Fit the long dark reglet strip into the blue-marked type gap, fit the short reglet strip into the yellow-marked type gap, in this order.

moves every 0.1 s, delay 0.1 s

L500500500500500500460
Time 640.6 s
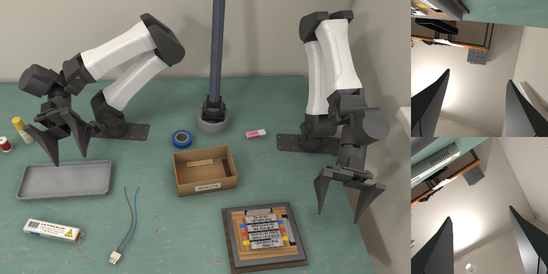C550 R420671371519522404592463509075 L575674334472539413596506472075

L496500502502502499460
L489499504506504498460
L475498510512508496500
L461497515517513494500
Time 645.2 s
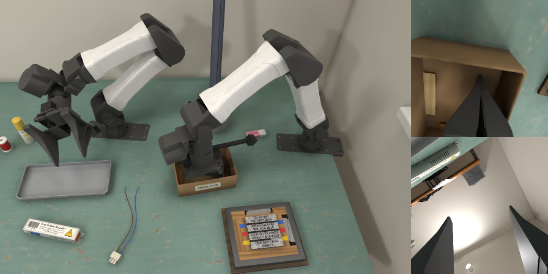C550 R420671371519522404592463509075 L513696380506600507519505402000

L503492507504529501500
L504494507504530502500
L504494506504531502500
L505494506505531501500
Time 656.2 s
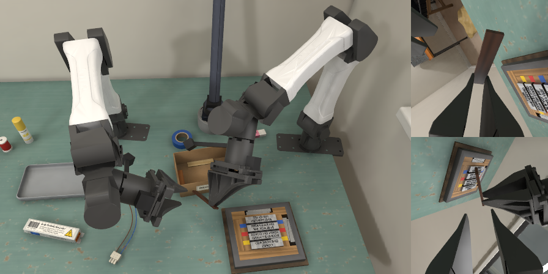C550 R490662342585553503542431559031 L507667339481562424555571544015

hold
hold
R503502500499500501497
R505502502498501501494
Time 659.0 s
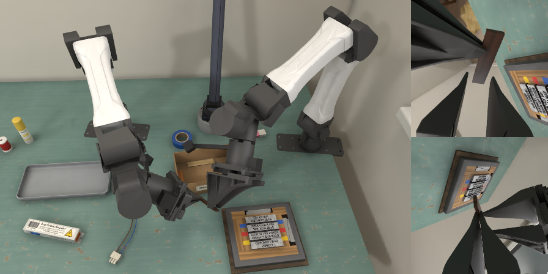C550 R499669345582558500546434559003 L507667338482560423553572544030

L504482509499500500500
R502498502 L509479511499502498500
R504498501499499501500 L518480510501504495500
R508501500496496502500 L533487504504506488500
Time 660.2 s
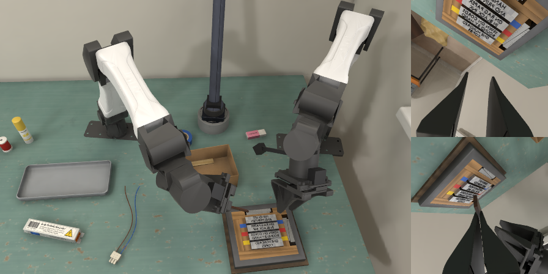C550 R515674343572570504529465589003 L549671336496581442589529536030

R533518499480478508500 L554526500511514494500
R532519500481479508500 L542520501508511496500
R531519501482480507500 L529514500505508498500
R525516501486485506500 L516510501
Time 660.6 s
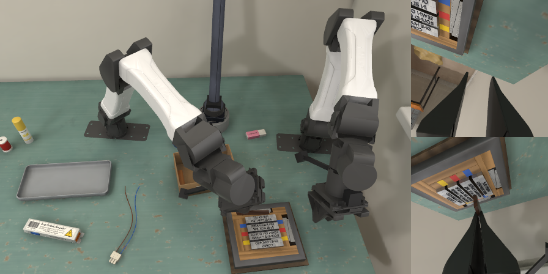C550 R527679342563578503505492600003 L569679335496588452596517523030

R518512501491489504500
R511507499495494502500 L502505501
R506505499
R503504500499499501500
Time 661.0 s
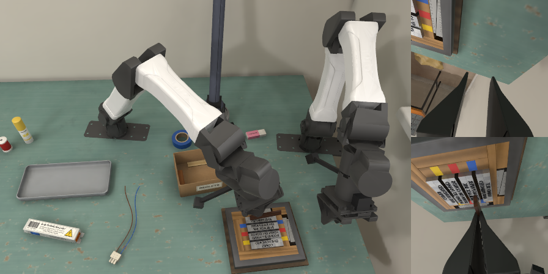C550 R534683342559581501490505599003 L573680335496589454597515520030

hold
R502505500
R501512500499499502500
R501520500499500503500
R499526501
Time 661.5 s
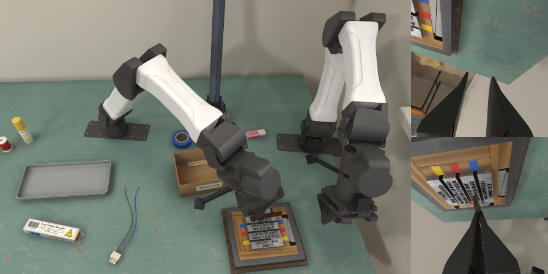C550 R534684341558581501490507599003 L573680335496589454597515520030

R498527502501500503500
R498524503501500503500
R499518502
R498510503
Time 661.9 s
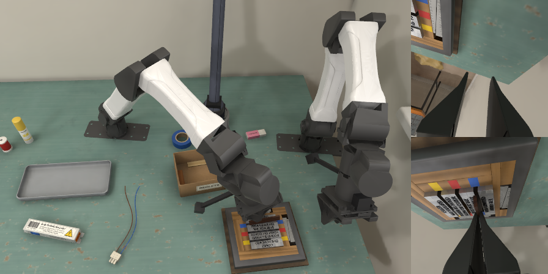C550 R534689342557582500490507599003 L573680335496589454597515520030

R498504505500500501500
R498504508
R498505509
R498509510503500502500
R499512509506500502500
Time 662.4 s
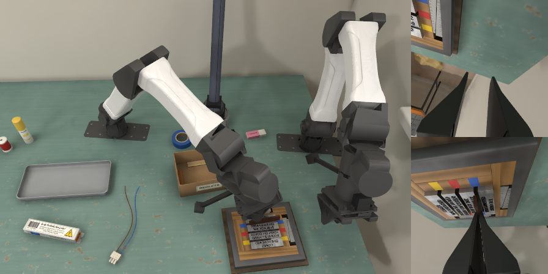C550 R534689342558581499491508599003 L573680335496589454597515520030

R498512507509500502500
R497513503511501502500
R498512501511501502500
R497510500510501502500
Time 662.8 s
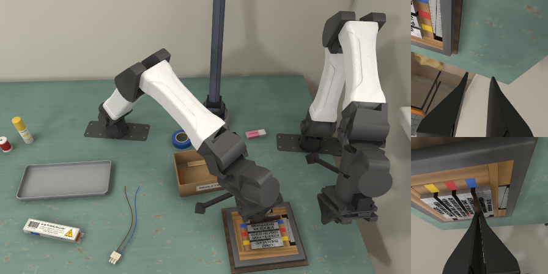C550 R534690342558581503491502600003 L573680335496589454597515520030

hold
hold
hold
R498507502504501500500
R496511503504500501500
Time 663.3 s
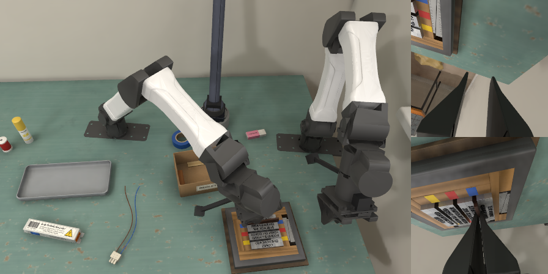C550 R533692341557582507491497600003 L573680335496589454597515520030

R494512502
R492511500
R488507499502501502500
R484503499500502504500
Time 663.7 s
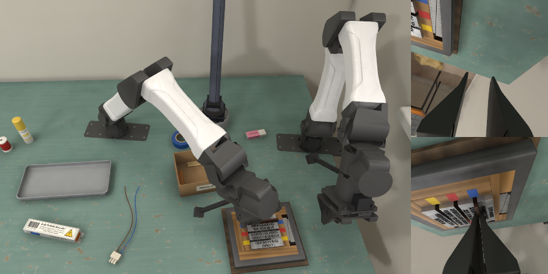C550 R533692341558581509491496599003 L573680335496589454597515520030

R484507499500502507500
R486512500500501510500
R489512500500501512500
R491511500501500512500
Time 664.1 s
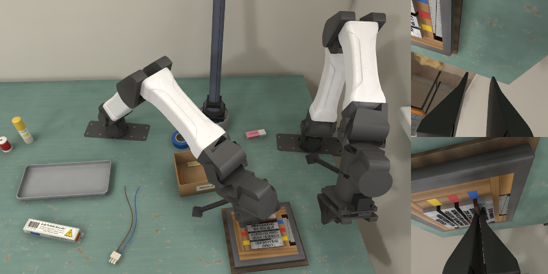C550 R532692341556583508491497600003 L573680335496589454597515520030

R494509500501500510500
R497508501500500507500
R497507499
hold
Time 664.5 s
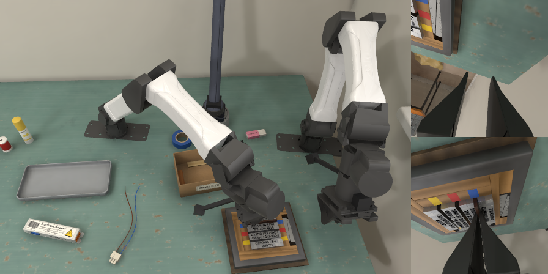C550 R533692342551586508491496599003 L573680335496589454597515520030

hold
R497506499499500503511
R498505498
R498504497498500502500
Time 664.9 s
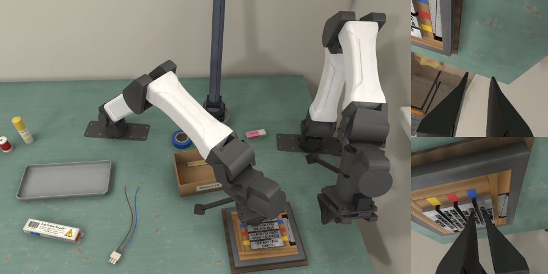C550 R533692342550586509490495599014 L573680335496589454597515520030

hold
R499504497
R499502498
R500493499
R500483499
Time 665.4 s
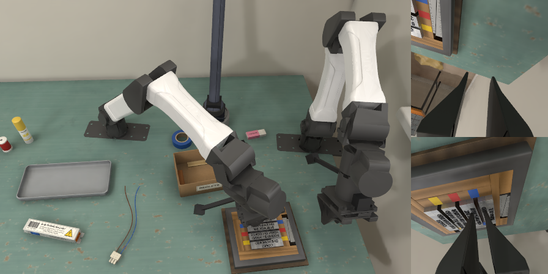C550 R533692342550586508491496599014 L573680335496589454597515520030

R501476499499500501500
R501478499
R500487500
hold
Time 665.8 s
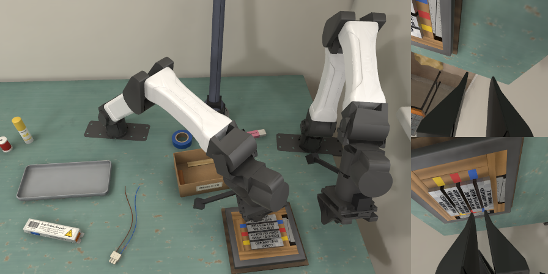C550 R532684341550586507491497600014 L573680335496589454597515520030

R500504501
hold
R500503501500500502540
R494498507499500504540
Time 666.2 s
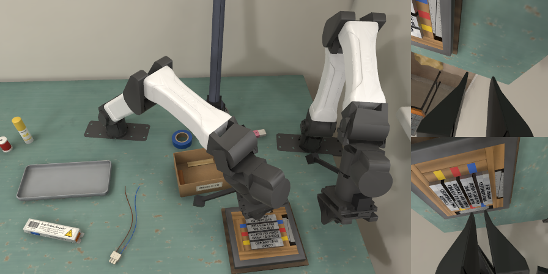C550 R532682341550586508491497600014 L573680335496589454597515520030

R486494516499500507540
R473491529499500512519
R462487540498499516500
R455484546496499519500
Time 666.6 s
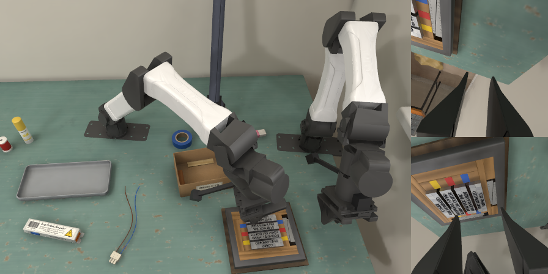C550 R528682346542590507491496600057 L573680335496589454597515521030

R452484548494498520500
R448488548493497521500
R446493548493497521500
R446496545493497521500
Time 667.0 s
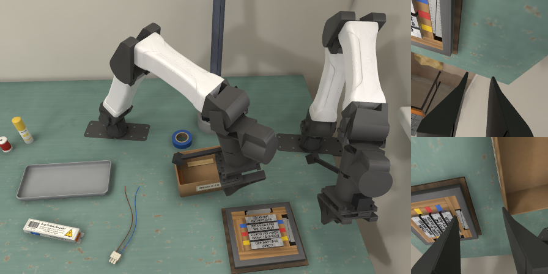C550 R512678363519598503488500599058 L573680335496589454597515521030

R450497540493496519500
R461498531494497515500
R472498521495498510500
R484498511
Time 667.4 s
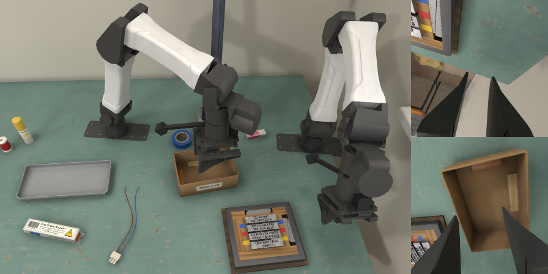C550 R495678377495600495483504598058 L573680335496589454597515521030

hold
R495497503499500501500
hold
R496499502
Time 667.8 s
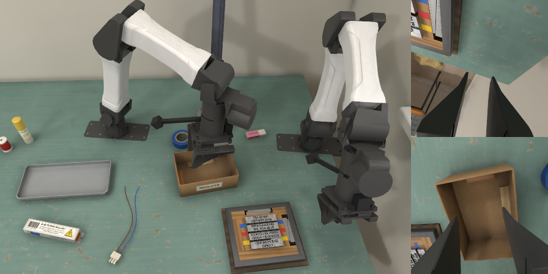C550 R492678380491599493482505598058 L573680335496589454597515521030

R496505500501500500500
R494511498502500498500
R492519497504499497500
R488525496505500498500
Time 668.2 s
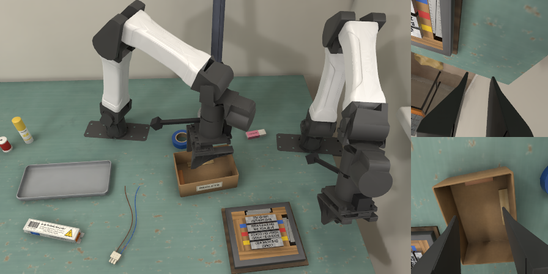C550 R491680380491599494482504598058 L573680335496589454597515521030

R487530497506500500500
R487532499506500500500
R488532499506500501500
R489529500505500501500
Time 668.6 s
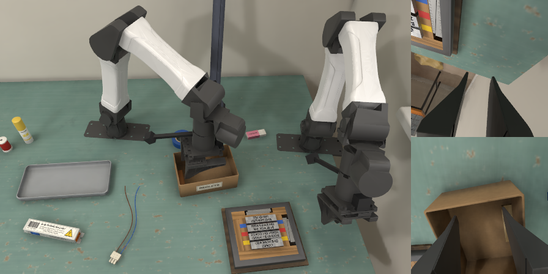C550 R487690379493600501481498598058 L573680335496589454597515521030

R493524501
R496518502
R498513501502500500500
R499511501
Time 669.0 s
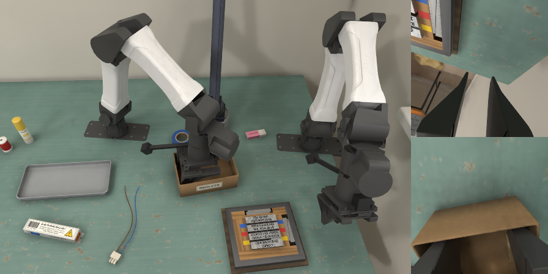C550 R485698379492600504481495598058 L573680335496589454597515521030

hold
hold
R498506501502500501460
R499504501501500500460
R499504502502500500460
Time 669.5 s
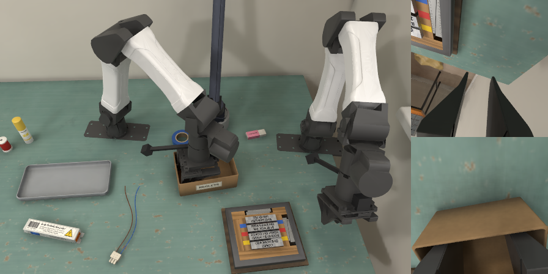C550 R485698379493600504481495598050 L573680335496589454597515521030

R499504502502500500490
R499504502501500500490
R499504501501500500490
hold
R499504502
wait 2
R502497500501500499500 L496496500499505499500
R505489500500500498500 L492489501497510496500
R507480501 L486485503497517493500
R509472501 L481481504496525491500
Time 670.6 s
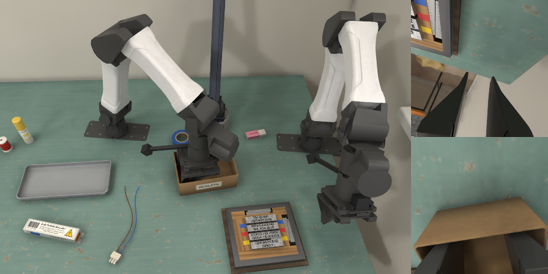C550 R485698379492600504481494598050 L573680335495589454598514516030

R510463502499501497500 L478480504495530489500
R510459502500502497500 L478481505494532488500
R508464500502507498500 L476482505495532488500
R508473498505513498500 L476483506495532488500
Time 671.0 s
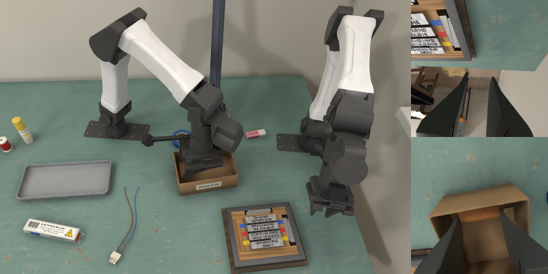C550 R487687379493600504483495598050 L565675338490588453598501481030

R508481496508520497500 L476482506494532488500
R508488494510525496500 L475483508494533488500
R508492493510527497500 L475484508494532488500
R509493493511528497500 L475484508493532489500
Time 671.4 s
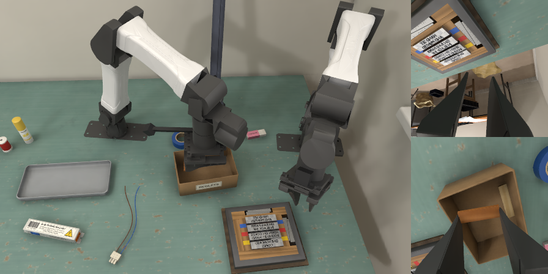C550 R489679378499599513504487599050 L556671340483587454581486443030

R511493494511528496500 L476484508492532489500
R511493496512528496500 L476484508492532489500
R512492498512528497500 L475484508491533489500
R512493498513528497500 L475484508491532489500
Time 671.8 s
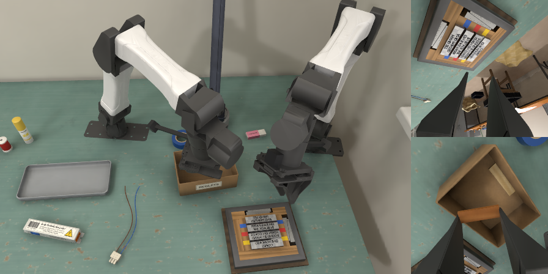C550 R493676376510596524536474589050 L546667344476586456549471418030

R513493497513528497500 L475484509491532489500
R513493495514528498500 L474484510491532490500
R513493493514527498500 L475485510490532490500
R512494490515526498500 L475486509490532490500
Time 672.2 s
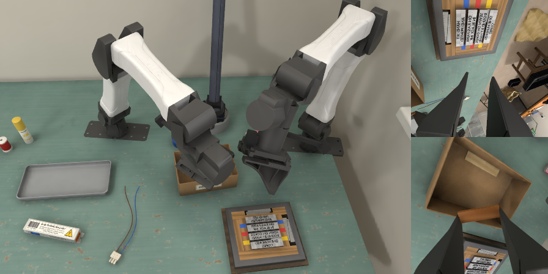C550 R497673375524591533563459566050 L537663348469586459507459409030

R513494487515526497500 L474486510489532491500
R514495485515526496500 L473485510489532491500
R514495483515526497500 L471485510488532492500
R513495480516525497500 L470485510487532494500
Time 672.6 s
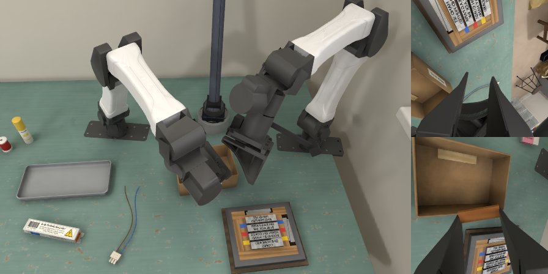C550 R501671371539584539578448534050 L527660352463585462466450420030

R510496476517525497500 L471487511488531495500
R508496475518525497500 L472487512489529496500
R507498477520524497500 L477490511491524496500
R507499480521524498500 L483492508493517498500
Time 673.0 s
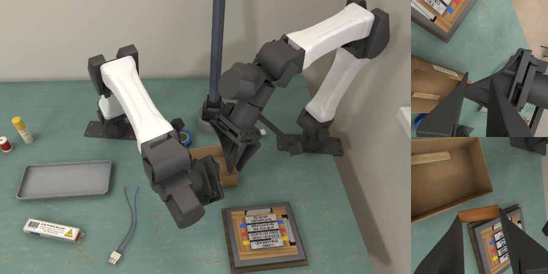C550 R505669364554574541582443496050 L518657357456584467435445448030

R508500481521523497500 L489493504496510500500
R508499482521523497500
R507500483522521497500 L494495500
R506500484521519497500
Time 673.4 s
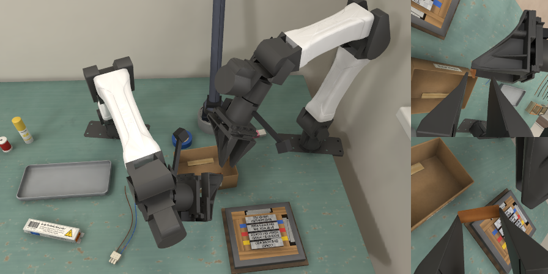C550 R507668358568561540573445459050 L514656359455583469426445460030

R504498487516515497500
R502496490510511497500
R500496495506506498500
hold
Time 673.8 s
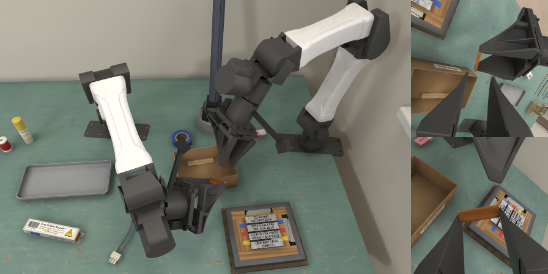C550 R509667353578551536561453436050 L514656358454583469426445461030

hold
hold
L496505499500501500497
L497514498501501499494
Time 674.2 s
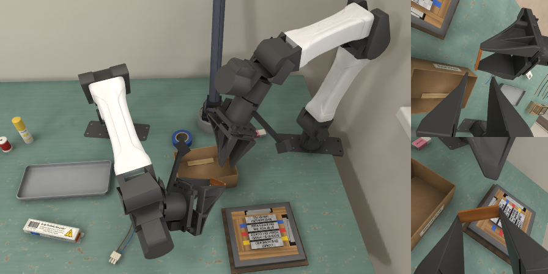C550 R509667352578551536560454434050 L514656358455583469426445460028

L495519496
L494521494501502500500
L494520491
L496518491501501500496
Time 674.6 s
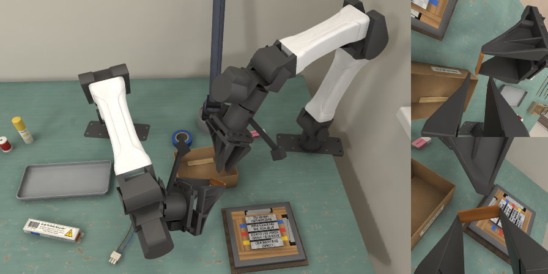C550 R509667352578551536560454434050 L512661357454583469426445461024

L496515492501501500500
L497512494
L498510495
L499509497
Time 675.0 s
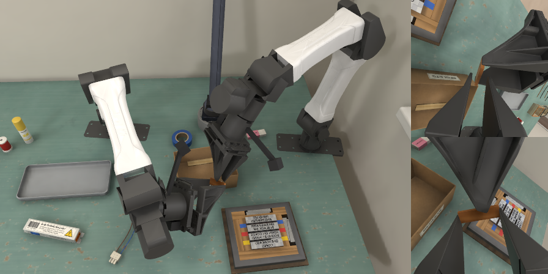C550 R509667352578551536560454434050 L511665354453583470427444461020

L499508498
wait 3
L500502499
L501500499
L501499500
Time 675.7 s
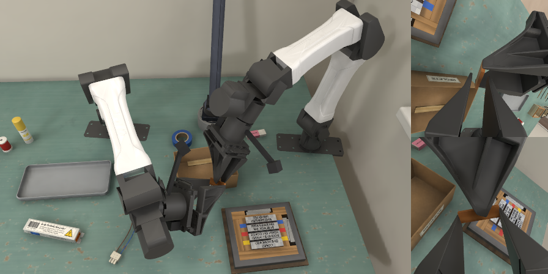C550 R509667352578551536560454434050 L511666354453583470427445461020

hold
hold
hold
L498497499
L497495498
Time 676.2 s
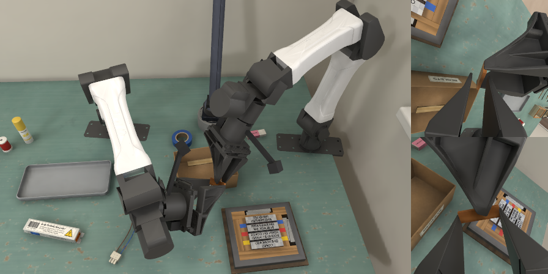C550 R509667352578551536560454434050 L511666354454584470426445461020

hold
hold
hold
L499499499500500500480
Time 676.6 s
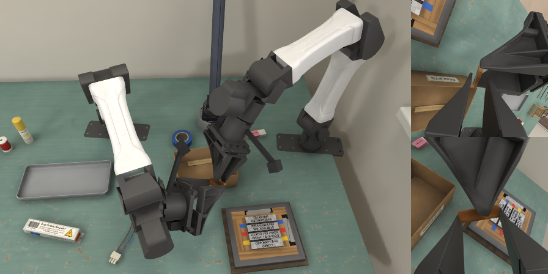C550 R509667352578551536560454434050 L511665353453583470426445461020

hold
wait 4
R500495499500501498500
R500495499500501498514
R500493498
